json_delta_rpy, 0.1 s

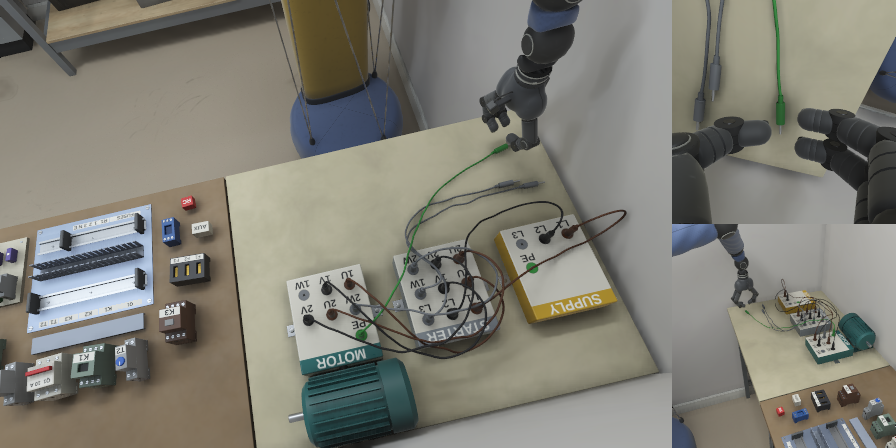R 781 178 67, 1 2 -100, -99 -12 -1, 22, tips 0 -23 159, 15 22 160, -15 22 160. Camera 1203 -288 846, -40 4 -92, 30 95 -9

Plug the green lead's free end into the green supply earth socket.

{"arm": {"position": {"x": 2.9, "y": -0.1, "z": -10.9}}}
